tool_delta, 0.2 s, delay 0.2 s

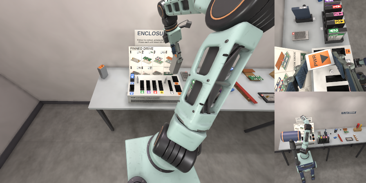R 259 371 571, 44 90 -1, 14 -8 -99, 65. Base. Head -9 53. Camera 690, 0 79 61, 100 0 0

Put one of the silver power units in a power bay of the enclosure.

R514497570491499516491 B500500500
